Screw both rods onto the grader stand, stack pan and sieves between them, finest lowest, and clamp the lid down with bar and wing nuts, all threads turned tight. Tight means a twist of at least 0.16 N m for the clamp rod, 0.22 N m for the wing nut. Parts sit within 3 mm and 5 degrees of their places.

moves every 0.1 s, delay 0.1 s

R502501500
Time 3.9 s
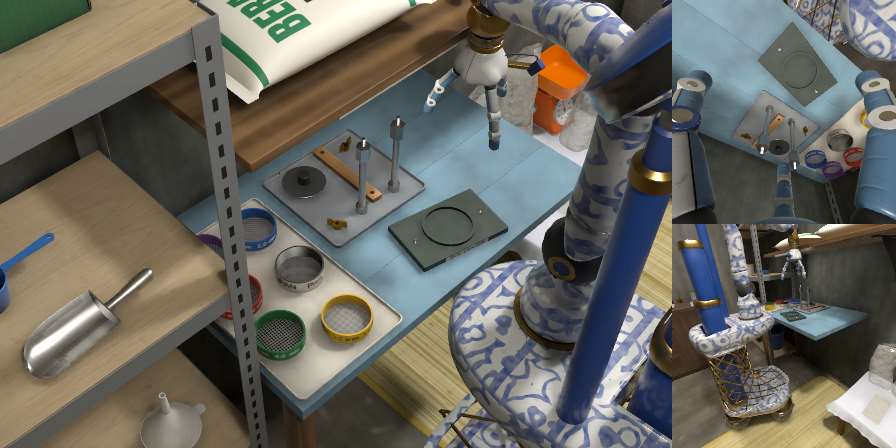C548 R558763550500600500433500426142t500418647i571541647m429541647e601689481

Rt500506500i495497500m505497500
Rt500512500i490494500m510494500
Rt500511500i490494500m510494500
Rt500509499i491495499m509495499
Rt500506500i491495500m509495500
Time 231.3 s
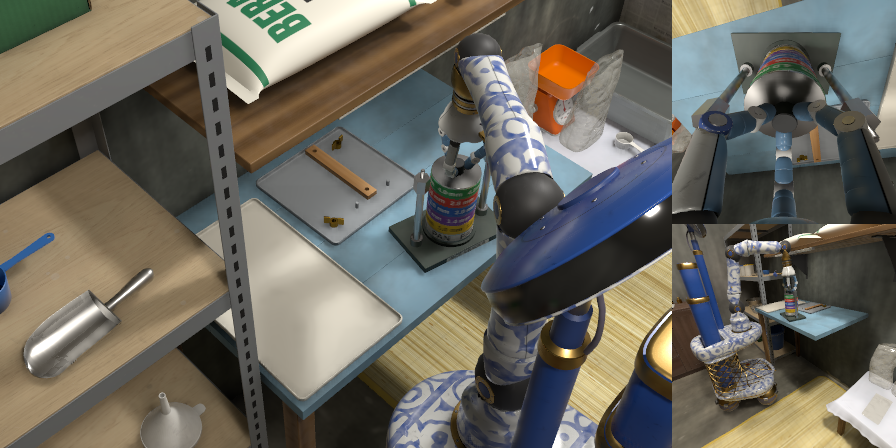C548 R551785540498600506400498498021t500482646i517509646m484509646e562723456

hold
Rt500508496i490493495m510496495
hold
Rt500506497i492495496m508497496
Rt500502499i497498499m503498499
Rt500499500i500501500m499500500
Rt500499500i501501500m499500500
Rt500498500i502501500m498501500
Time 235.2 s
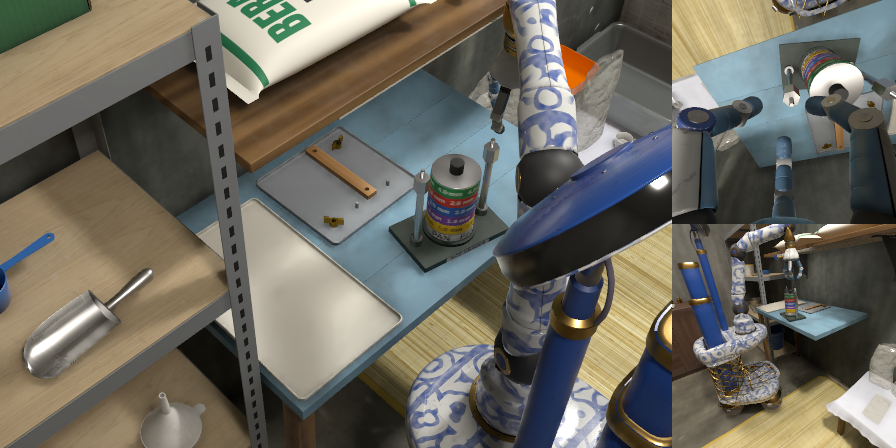C548 R579765556500600500400500508049t500467646i528516646m472516646e580724484

B512434463
B512434463
B512435464
B511439466
B511445470
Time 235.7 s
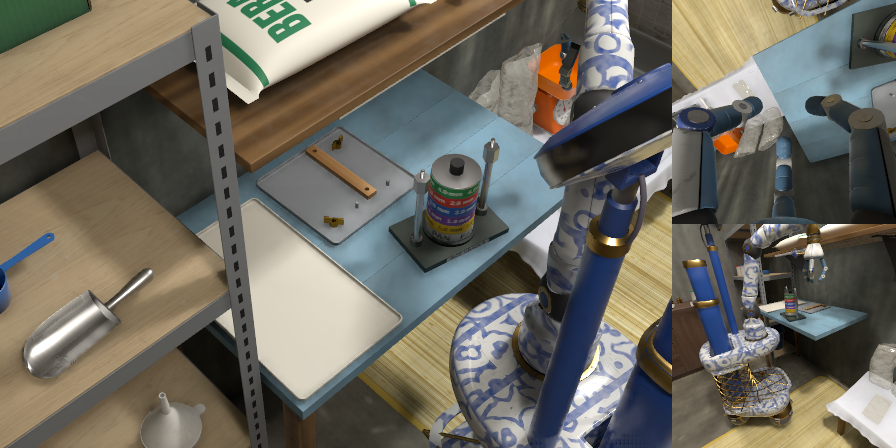C548 R615765584500600500402500521049t500467646i528516646m472516646e606724511

B510450475
B507460478
R501500498500499500500 B506470483
B504482489
B501492495
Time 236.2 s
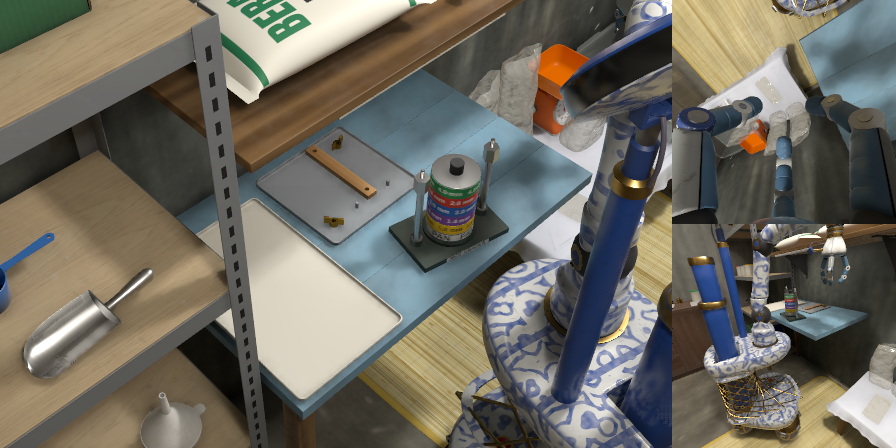C548 R639765599500600500404500528049t500467646i528516646m472516646e623724523

hold
hold
R502501500
hold
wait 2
R491509497500497500500
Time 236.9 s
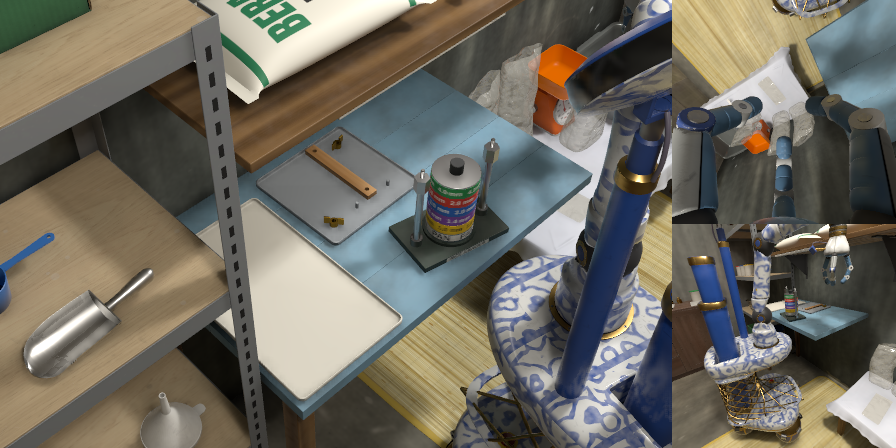C548 R640765599500600500404500529049t500467646i528516646m472516646e623724524

R479519494500493501500
R467530490501488501500
R461536488501484501500
R456539485501482502500
R456539485501481502500
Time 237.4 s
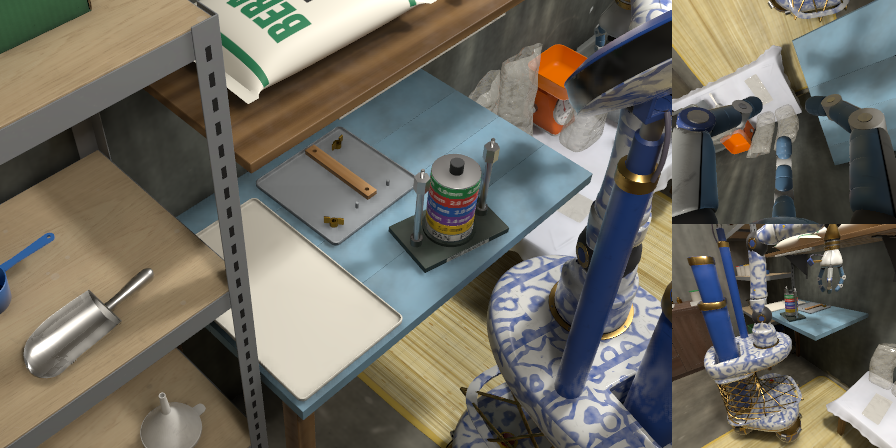C548 R625778595499600500400499510049t500467646i528516646m472516646e624723512

R454538485502479502500
R452536485502477502500
R450532485501477502500
R448529487501476501500
R447526487502477501500
